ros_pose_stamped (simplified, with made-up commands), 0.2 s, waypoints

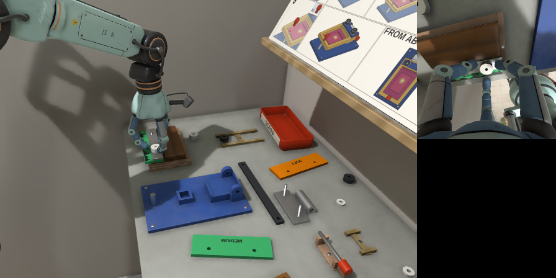R 415 129 54, 1 0 -100, -85 -53 0, 37, tips 0 -27 146, 22 13 146, -23 13 146. Base. Camera 145 -558 523, 45 72 -53, 85 -53 0
pose: {position: {x: 0.4147, y: 0.1290, z: 0.0544}, orientation: {x: 0.874, y: -0.486, z: 0.003, w: 0.001}}
gripper: {position: 0.0370}
thumb: {thumb_x: 0.0000, thumb_y: -0.0273, thumb_z: 0.1461}
index: {index_x: 0.0223, index_y: 0.0129, index_z: 0.1458}
middle: {middle_x: -0.0227, middle_y: 0.0134, middle_z: 0.1457}
base: {forward: 0.0000, left: 0.0000, turn_left: 0.000}

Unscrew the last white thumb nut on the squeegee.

pose: {position: {x: 0.4147, y: 0.1290, z: 0.0474}, orientation: {x: 0.874, y: -0.485, z: 0.004, w: 0.000}}
gripper: {position: 0.0339}
thumb: {thumb_x: 0.0000, thumb_y: -0.0283, thumb_z: 0.1470}
index: {index_x: 0.0233, index_y: 0.0139, index_z: 0.1468}
middle: {middle_x: -0.0237, middle_y: 0.0134, middle_z: 0.1467}
base: {forward: -0.0005, left: -0.0001, turn_left: 0.000}
